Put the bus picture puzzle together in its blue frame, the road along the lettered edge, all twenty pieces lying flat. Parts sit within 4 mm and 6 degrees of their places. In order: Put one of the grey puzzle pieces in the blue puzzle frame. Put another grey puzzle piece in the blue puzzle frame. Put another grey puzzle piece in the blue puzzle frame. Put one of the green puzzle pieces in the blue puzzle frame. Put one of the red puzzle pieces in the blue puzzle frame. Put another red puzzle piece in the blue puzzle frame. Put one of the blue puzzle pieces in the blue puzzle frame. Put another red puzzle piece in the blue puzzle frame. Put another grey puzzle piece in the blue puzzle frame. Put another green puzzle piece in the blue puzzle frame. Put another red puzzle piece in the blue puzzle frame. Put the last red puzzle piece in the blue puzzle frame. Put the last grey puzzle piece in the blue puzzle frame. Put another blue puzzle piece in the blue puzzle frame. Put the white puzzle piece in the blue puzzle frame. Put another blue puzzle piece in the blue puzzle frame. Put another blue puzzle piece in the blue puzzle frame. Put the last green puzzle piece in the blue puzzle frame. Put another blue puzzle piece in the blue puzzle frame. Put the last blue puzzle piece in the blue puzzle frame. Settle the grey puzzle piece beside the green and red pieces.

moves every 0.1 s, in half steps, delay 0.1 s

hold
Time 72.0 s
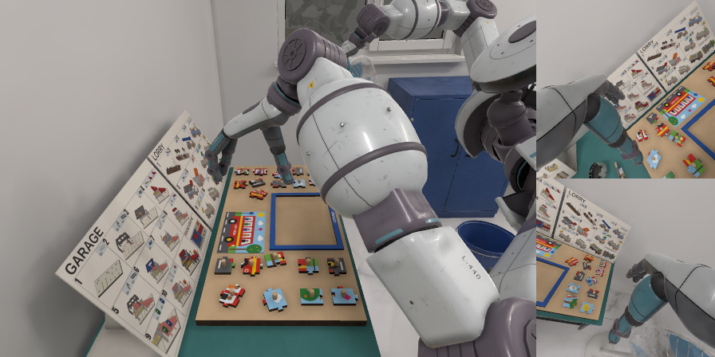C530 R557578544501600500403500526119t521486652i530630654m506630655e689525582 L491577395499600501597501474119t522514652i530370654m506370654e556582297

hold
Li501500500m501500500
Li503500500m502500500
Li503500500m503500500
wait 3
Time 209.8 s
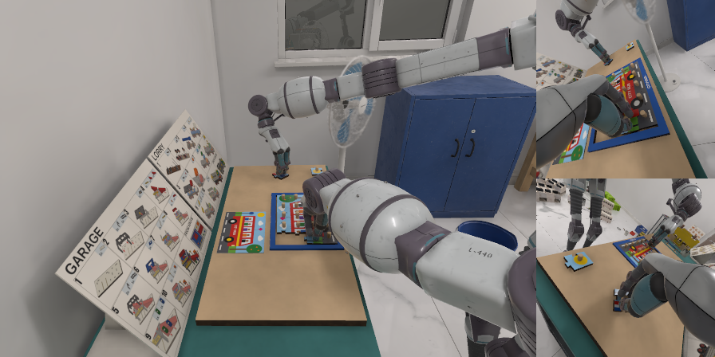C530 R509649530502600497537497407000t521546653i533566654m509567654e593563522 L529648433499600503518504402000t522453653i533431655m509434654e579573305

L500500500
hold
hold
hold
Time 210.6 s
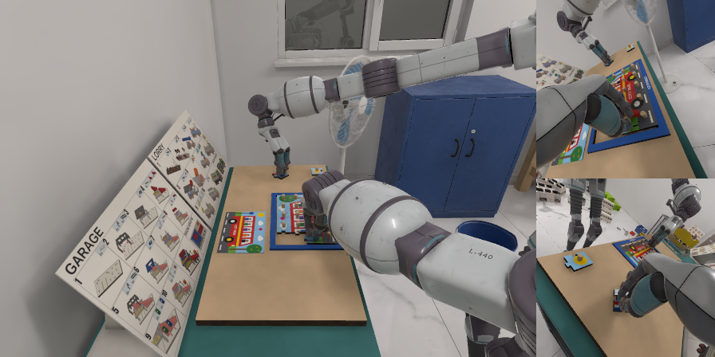C530 R509649530502600497537497407000t521546653i533566654m509567654e593563522 L528648434499600505518505402001t521454653i534431655m509433654e579573305

R501462496 Lt500501500i500499500m500498500
R503454487498504500500 Li500498500
R505460456496510501500 L502498500t500503500i500496500m500496500
R511472422494518499500e556518562 L502494500t500507500i500493500m500491500
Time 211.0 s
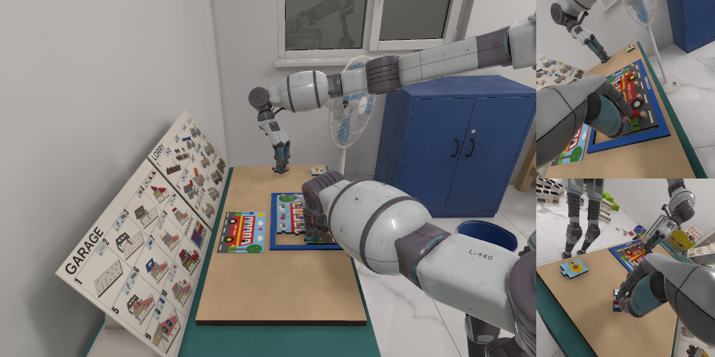C530 R509641528502600497535497407000t521545653i533566654m509567654e597563530 L528648434499600505518505402005t521455654i534429655m509431654e579574305

R516484389490526500500 L500486500i500495500m500489500
R518492368488532502500 L498474498t500503500m500494500
R518498360489534504500e561542537 L496460491500496500500m500499500e495476487
R520498357487534505500e552536526 L493454477500492500500
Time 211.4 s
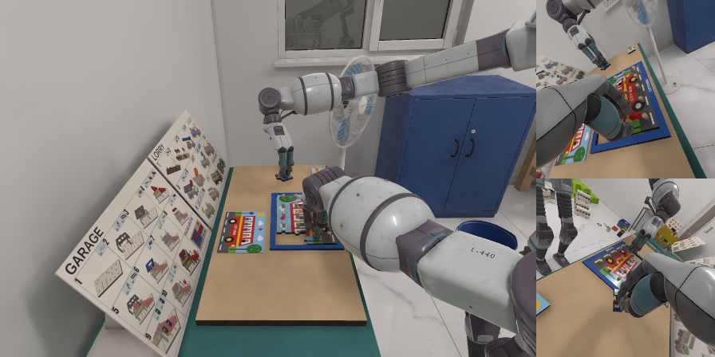C530 R512638504500600493517493402000t521546653i533566654m509567654e610569542 L529644434499600505518505402018t521461654i534423655m509422654e579573304

R520500357487534505500e544536517 L482458442500482498500
R519502355487534505500e537538511 L473470410498470498500
R519504355487534505500e532536506 L465474387498462498500
R519500355489534506500e524532499 L461472377498460498500
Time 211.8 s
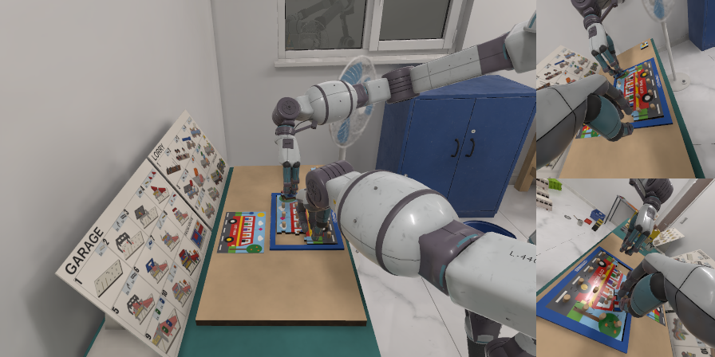C530 R516638473495599487492486401000t521546653i533566654m509567654e619575546 L524636420499600504534504406018t521461654i534423655m509423654e582566295

R520498357489534508500e515528495 L460470373498458498500
R519502363489532508500e508528488 L462472373496458499500
R516510387491526506500e503526483 L462474375496458499500
R509512416493520506500e500522482 L461470379498460500500
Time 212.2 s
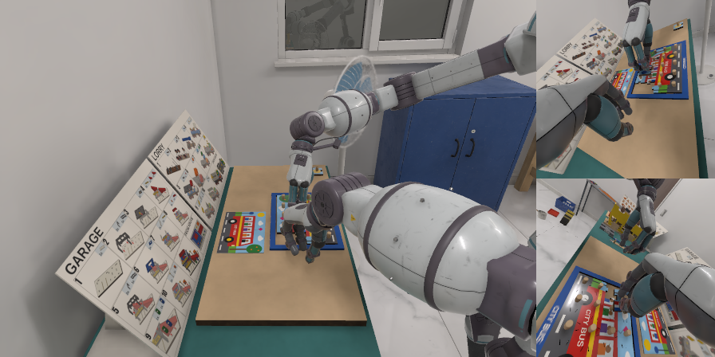C530 R520638444487598483470480407000t521546653i533566654m509567654e621581545 L516630393499600502561502421018t521461654i534423655m509423654e593560278

R507524454e503520487 L470478402498468498500
R502534481496504503500e504520491 L477482429498476498500
R500530498 L487486464498486500500
R498520502 L495490487
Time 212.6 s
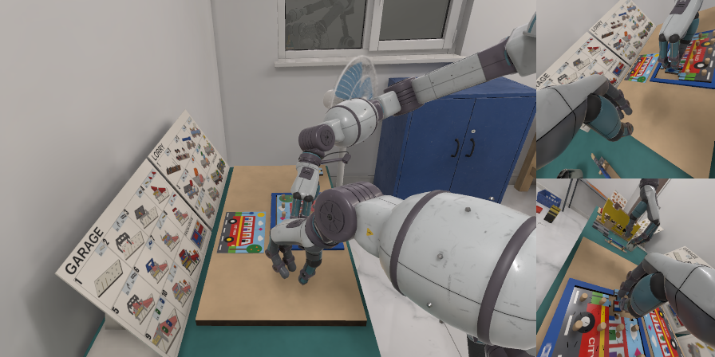C530 R521643435484597482464477409000t521546653i533566654m509567654e621585542 L510625373500600501577501436018t521461654i534423655m509423654e601554269

R498508500
hold
hold
R500502500
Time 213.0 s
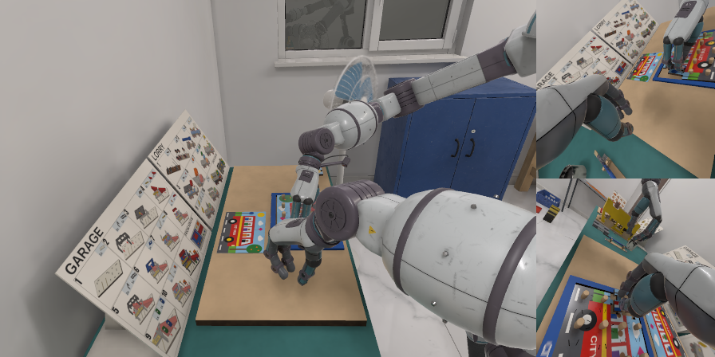C530 R520645435484597481464476410000t521546653i533566654m509567654e622586541 L509624373499600501577501437018t521461654i534423655m509423654e602553268

hold
hold
hold
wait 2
R500504502
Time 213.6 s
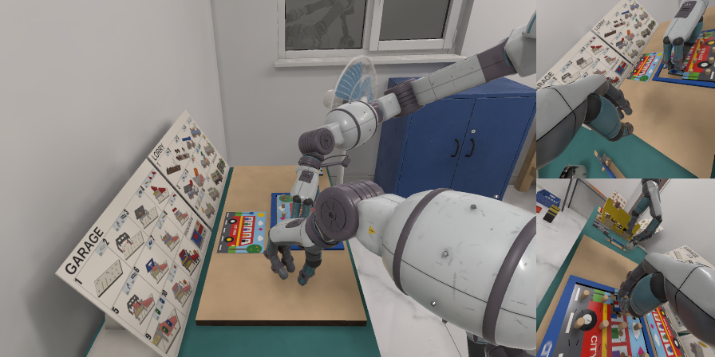C530 R520645435484597481464477410000t521546653i533566654m509567654e622586541 L509624373499600501577501437018t521461654i534423655m509423654e602553268

R500508502
R500510502
R500508500
R502504502
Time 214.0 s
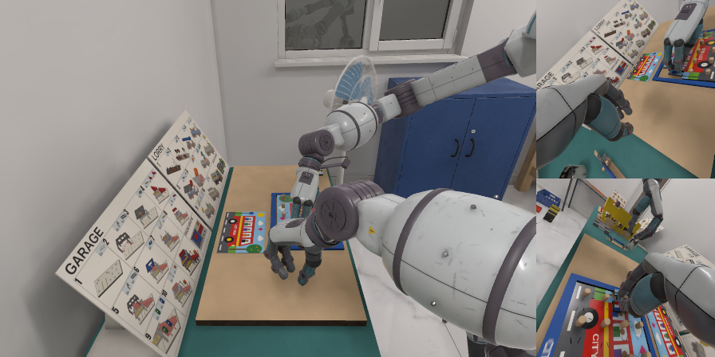C530 R520647436484597481464477410000t521546653i533566654m509567654e622587541 L509624373499600501577501437018t521461654i534423655m509423654e602553268

R505502505
R505502505502500500500
hold
R498506498507500493500
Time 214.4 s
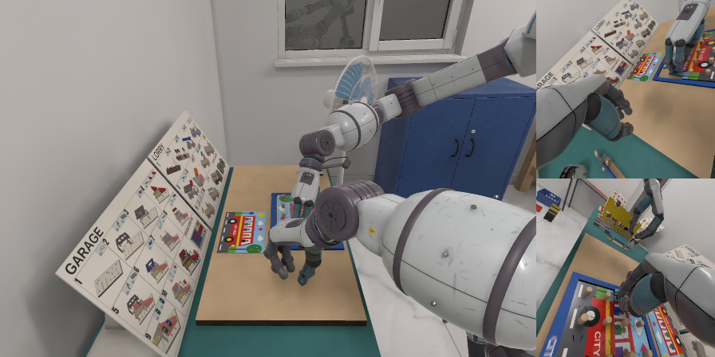C530 R521647436484597482464477409000t521546653i533566654m509567655e623587541 L509624373499600501577501437018t521461654i534423655m509423654e602553268

R494508493512500487500
R492510489517500482500
R490510490520500480500t501504499i500498499m500497499
R494508491515500485500
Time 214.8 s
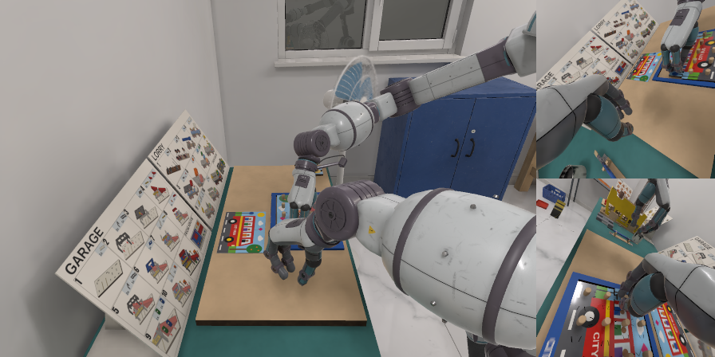C530 R520649435493599491463489408000t521547653i533566654m509567655e617585538 L509624373499600501577501437018t521461654i534423655m509423654e602553268

R497500496t500505499i499497499
Rt500505499
hold
hold
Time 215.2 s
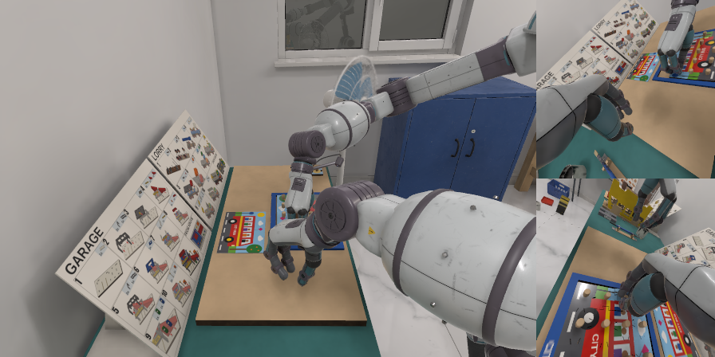C530 R520649435498600495462495408000t522546653i534566654m509567655e613583535 L509624373499600501577501437018t521461654i534423655m509423654e602553268

hold
hold
hold
R500500502500498500500
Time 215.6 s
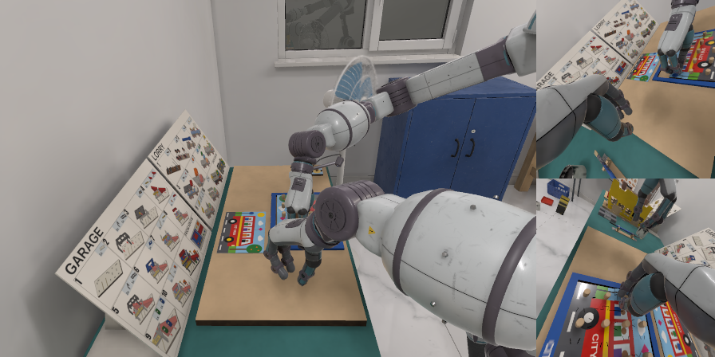C530 R520649435498600495462495408000t522546653i534566654m509567655e613583535 L509624373499600501577501437018t521461654i534423655m509423654e602553268

R501502504500498498500t500502499i500501500m500500499
Rt500497500i500507500m500506499
Rt500493500i501510501m500509500
R502500500t500492500i500509500m500509500
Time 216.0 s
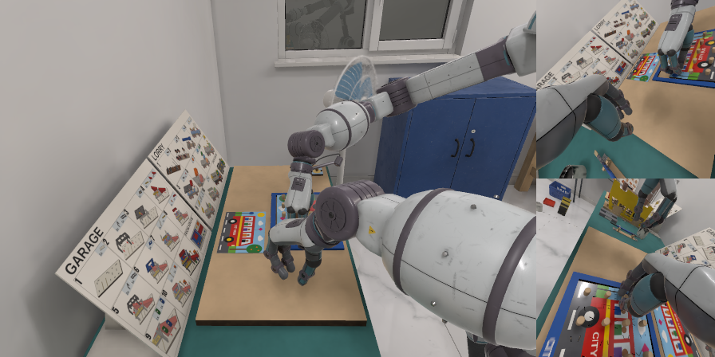C530 R520650435499600495463495407005t522545653i534571655m509570654e613583535 L509624373499600501577501437018t521461654i534423655m509423654e602553268

hold
R500498500t500498500i500501499m500502500
R500494500
R500484500
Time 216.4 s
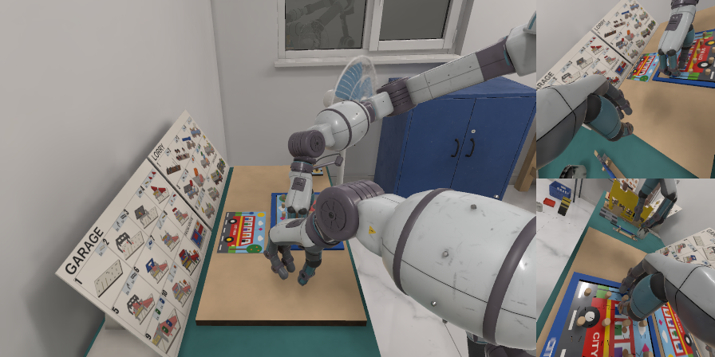C530 R520649435499600495463495407018t522539653i534577654m509578654e613583535 L510624373499600501577501437018t521461654i534423655m509423654e602553268

R500474502
R502464510500504500500m500499500
R507460523500512500500
R513470554500530500500
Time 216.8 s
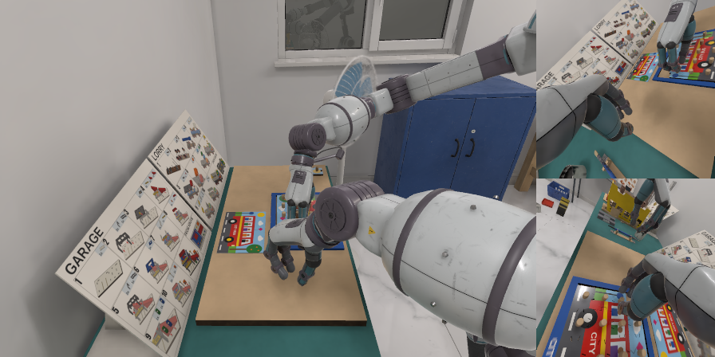C530 R520643437499600495461495408018t522539653i534577654m509577654e613581537 L509624373499600501577501437018t521461654i534423655m509423654e602553268

R524486585500548500500e566480574
R531498610500558500500
R535498619500564500500
R533500622500566500500
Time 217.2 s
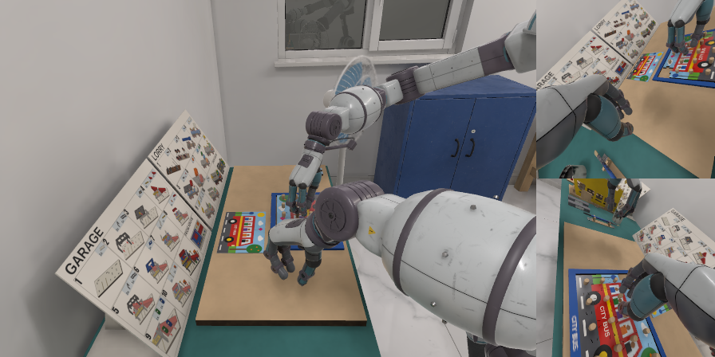C530 R525640456497600497431496428018t522539653i534577654m509577654e625577550 L509624373499600501577501437018t521461654i534423655m509423654e602553268

R533500622500568500500
R533502622502568500500
R533502622502566500500
R533502622502566500500e572490534
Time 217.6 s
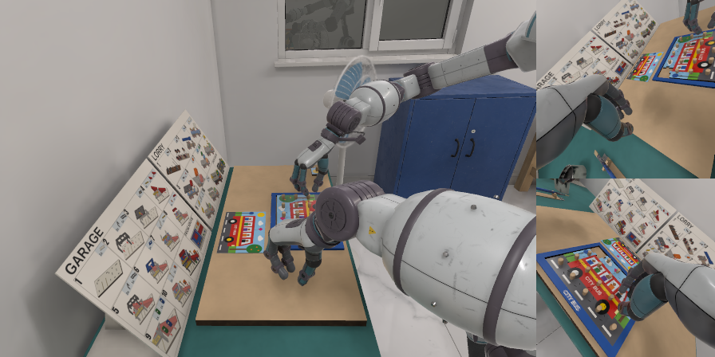C530 R533640481496600498405496469018t522539653i534577654m509577654e646576563 L509624373499600501577501437018t521461654i534423655m509423654e602553268

R531500622502568500500e563486530
R531500622502568500500e556486523
R531502622502568498500e549488519
R533506620502566498500e540490514
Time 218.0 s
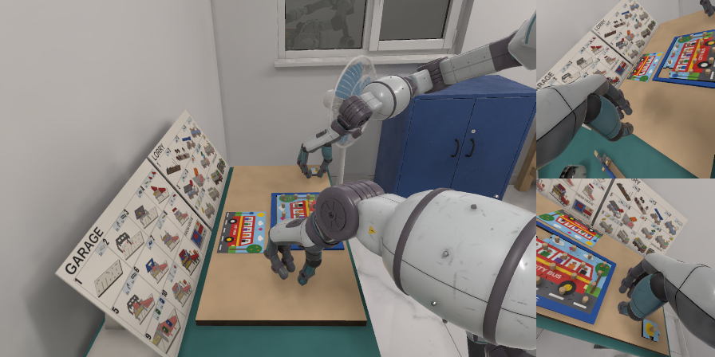C530 R540640508496600500402496518018t522539653i534577654m509577654e660573569 L509624373499600501577501437018t521461654i534423655m509423654e602553268

R532510616504564497500e531492512
R526512595504552497500
R516514570502540500500
R510514537502522498500
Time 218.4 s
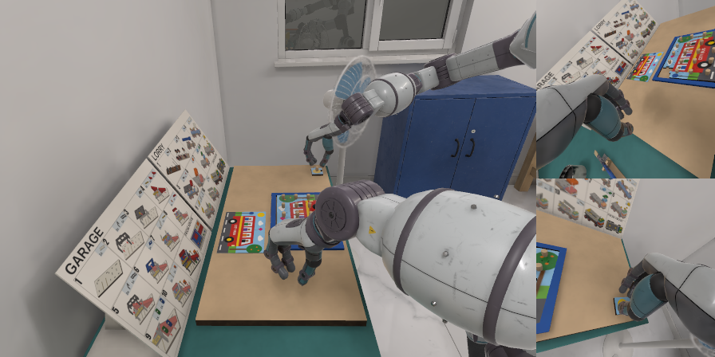C530 R546641530497600501417497556018t522539653i534577654m509577654e668571572 L510624373499600501577501437018t521461654i534423655m509423654e602553268

R505512513502508498500
R500506502
hold
hold
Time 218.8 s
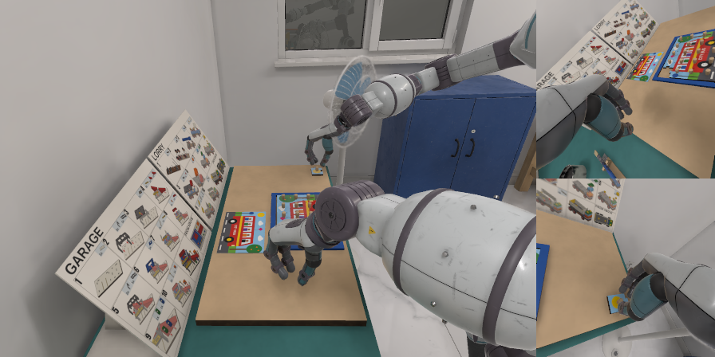C530 R547643533497600502421497562018t522539653i534577654m509577654e669572572 L509624373499600501577501437018t521461654i534423655m509423654e602553268

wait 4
R498506500
R498514498502500500500m500499500
R500522498t500504500i500497500m500495500
R500526500
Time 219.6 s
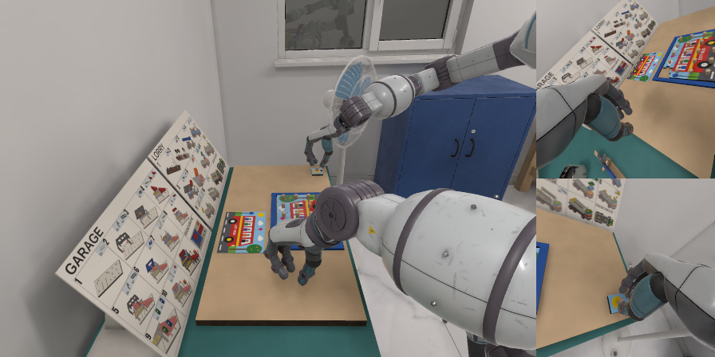C530 R546645533498600502421497562017t522539653i534577654m509576654e669572572 L509624373499600501577501437018t521461654i534423655m509423654e602553268

R500522502i499496500m500495500
R500514500t500503500i499496500m500495500
R500506500t500503500m500495500
Rt500503500i500496500m500495500
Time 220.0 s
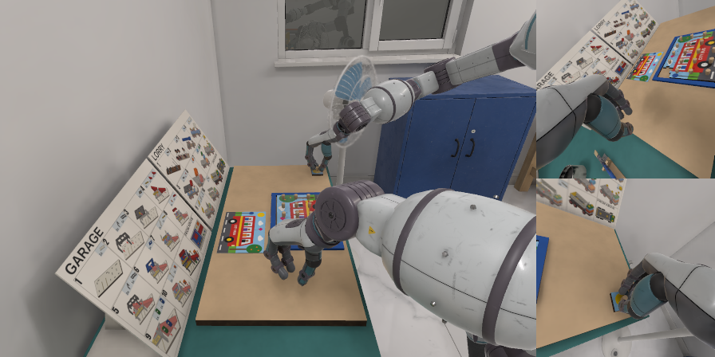C530 R546649533498600503421497562008t522543653i533572654m509570654e668575571 L509624373499600501577501437018t521461654i534423655m509423654e602553268

Rt500503500i500496500m500496500
Rt499499500i500498500
Rt500503499i500500499m500499499
Rt500506498i500500499m500499498
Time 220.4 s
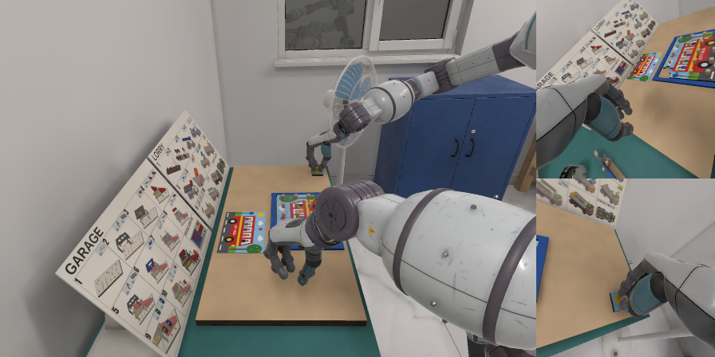C530 R546649533498600503421496562003t522544653i534569655m509566655e669575571 L509624373499600501577501437018t521461654i534423655m509423654e602553268

hold
Ri499498500m500498500
Ri499497499
Ri499496499
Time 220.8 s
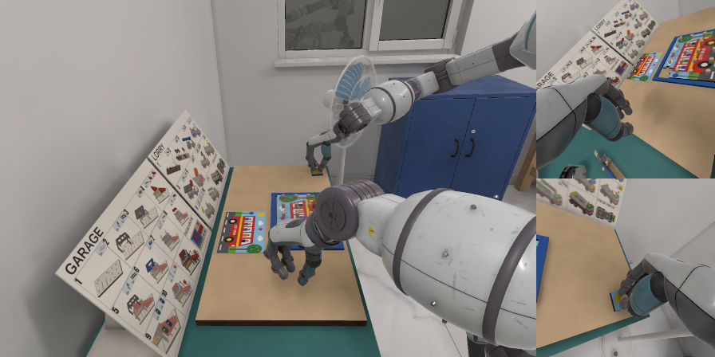C530 R546649533498600503421497562001t522547652i534571654m509565654e669575571 L509624373499600501577501437018t521461654i534423655m509423654e602553268

hold
R500490500
R500478498
R497462496t501504499
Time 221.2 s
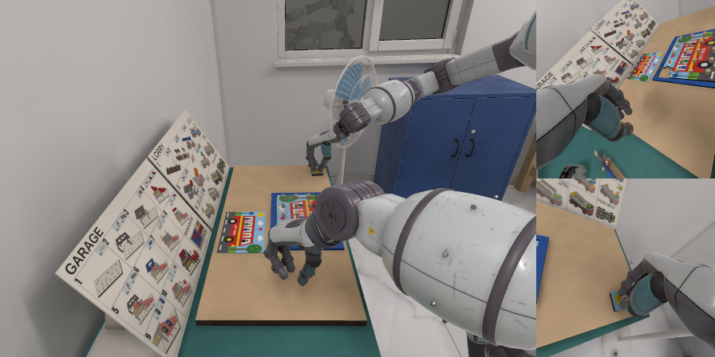C530 R546649533498600503421497562000t522546652i533570654m509564654e669574571 L509624373499600501577501437018t521461654i534423655m509423654e602553268

R495456487e493484506
R485460458498500502500e476500495
R473470428496500503500e459524478
R463488399495500503500e441550461
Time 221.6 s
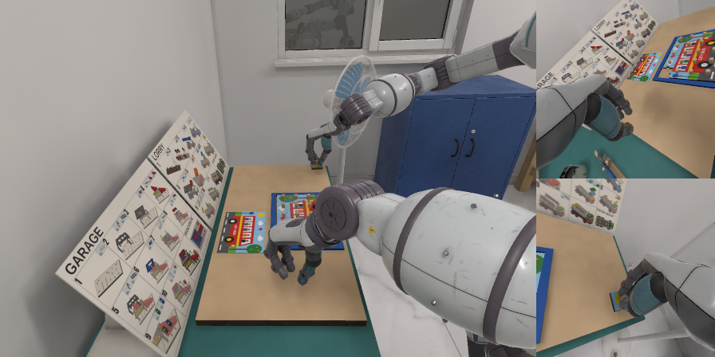C530 R545640529496600502421496562000t522546652i533570654m509564654e666572571 L509624373499600501577501437018t521461654i534423655m509423654e602553268

R455492381495500505500e428560447
R456502372495502505500e424564438
R454498373495502507500e422558430
R454500373495500505500e424554426
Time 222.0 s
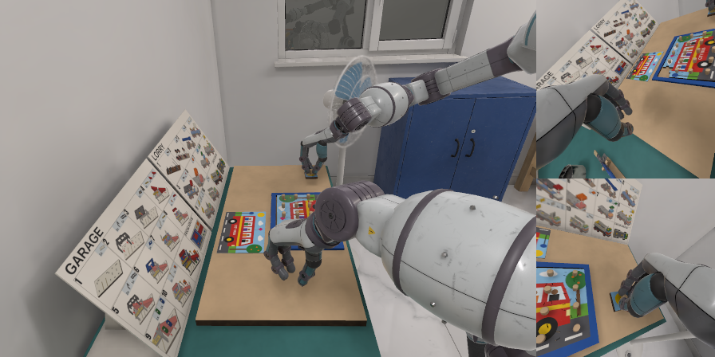C530 R536638506493600498422496563000t522546652i533570654m509564654e652584561 L509624373499600501577501437018t521461654i534423655m509423654e602553268

R456502372495500505500e423552422
R456502372495500505500e426546417
R456500372495500507500e429542414
R452496375495500507500e431534410
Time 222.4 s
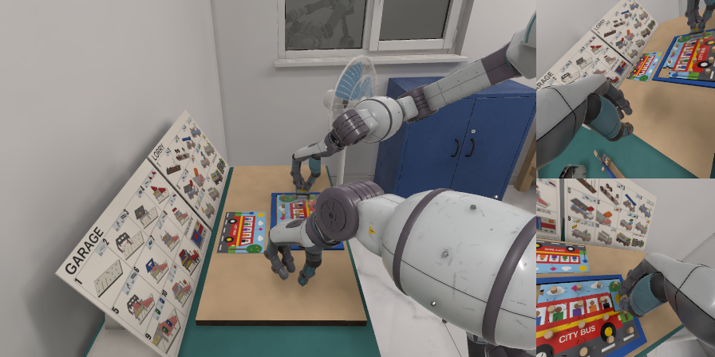C530 R526639478490599494422496563000t522546652i533570654m509564654e636595545 L510624373499600501577501437018t521461654i534423655m509423654e602553268

R456502374495502507500e434532407
R456500374495502507500e436526405
R457502380495500507500e442522408
R465508401495500505500e457516421
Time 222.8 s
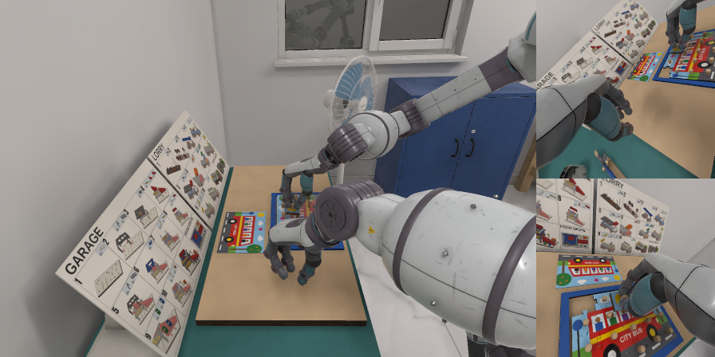C530 R516638452485598491423494564000t522546652i533570654m509564654e621602525 L509624373499600501577501437018t521461654i534423655m509423654e602553268

R475514430e474512442
R486522462498500502500e491510467
R497530486e503512487
R500524500e508510498
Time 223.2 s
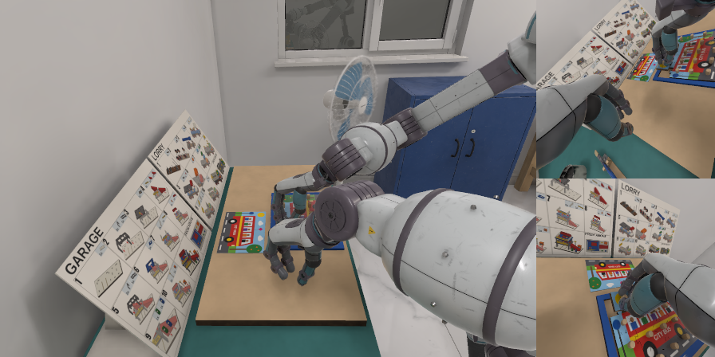C530 R510641435483598489424494564000t522546652i533570654m509564654e614604511 L509624373499600501577501437018t521461654i534423655m509423654e602553268

R500518502e507506503
R500510502
R500504500
hold
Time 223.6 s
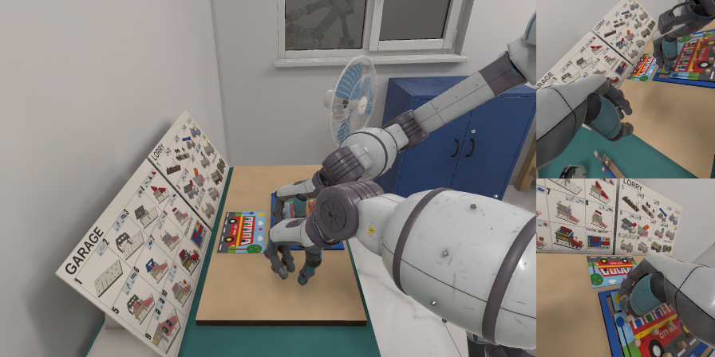C530 R510645435483598489424494564000t522546652i533570654m509564654e615606511 L509624373499600501577501437018t521461654i534423655m509423654e602553268

hold
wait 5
R500504500
R502506502
R502508502500502500500
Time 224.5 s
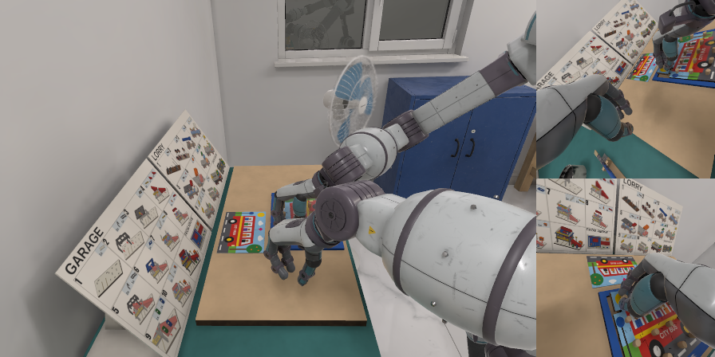C530 R510646435482598489424494564000t522546652i533570654m509564654e616606511 L509624373499600501577501437018t521461654i534423655m509423654e602553268

R500506502
R502504502
R505502505
R505502505
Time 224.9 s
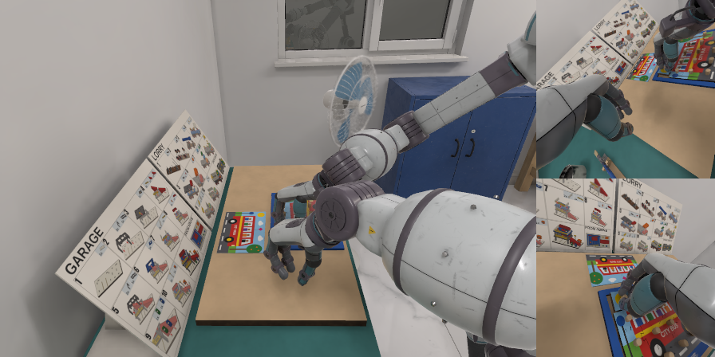C530 R510647435482598489424494565000t522546652i533570654m509564654e616606511 L509624373499600501577501437018t521461654i534423655m509423654e602553268

R502504502502500500500t501503500
R498506498507500493500i499496499
R495508495512500487500
R490510492517500482500m500499499
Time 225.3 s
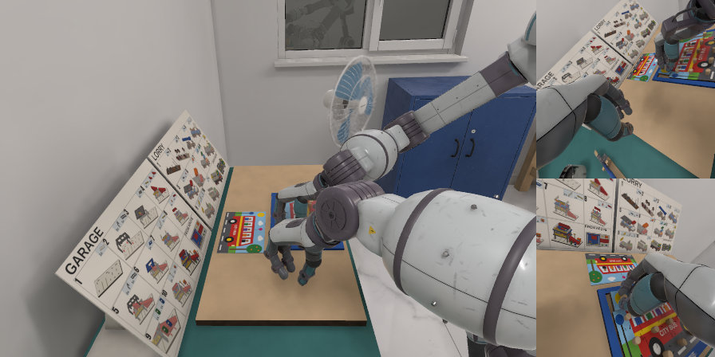C530 R511647436484598491424494565000t522546653i534570655m509564654e616606510 L510624373499600501577501437018t521461654i534423655m509423654e602553268

R492512489520500480500t500503499
R495506495513500485500
R498500498505500495500t500502499i500497499m500501500
hold
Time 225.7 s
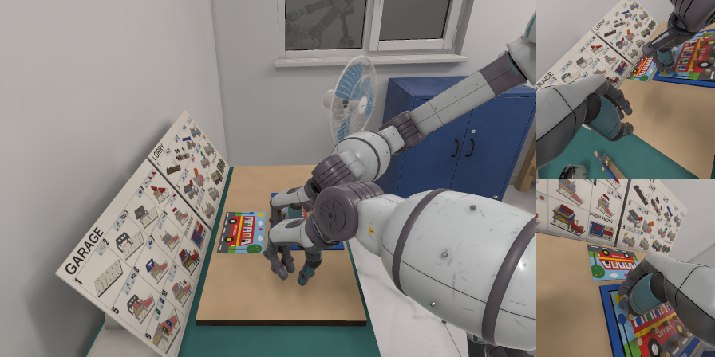C530 R510649435496600502423496564000t522546653i533570655m509563653e609604503 L509624373499600501577501437018t521461654i534423655m509423654e602553268

hold
Ri499497499
hold
hold
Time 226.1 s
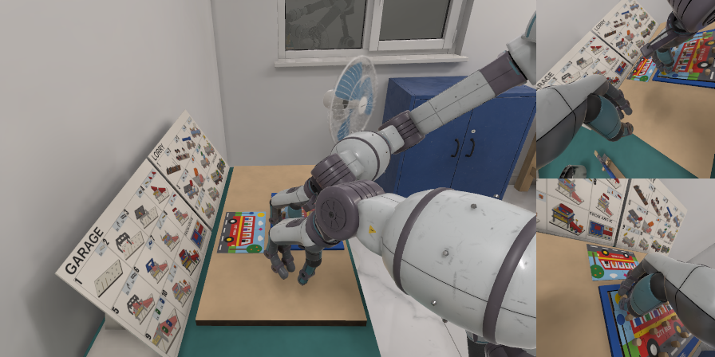C530 R510649435496600502423495564001t522546653i534570655m509564653e609603503 L510624373499600501577501437018t521461654i534423655m509423654e602553268

hold
R499502496502500498500
R496502493
R494502491502500498500
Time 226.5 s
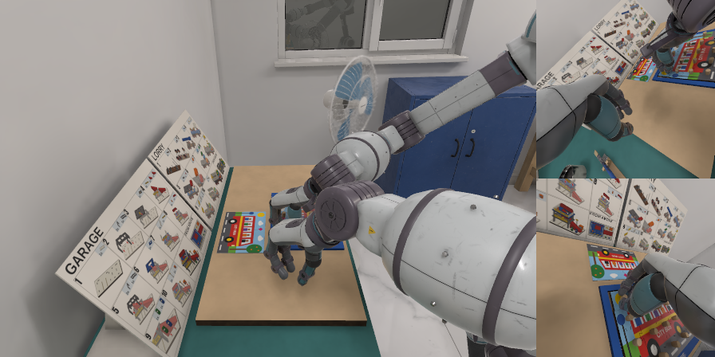C530 R509649435497600503423496564001t522546653i534570655m509564653e608603503 L509624373499600501577501437018t521461654i534423655m509423654e602553268

R494502493
R495500495
R495500497
R497500496
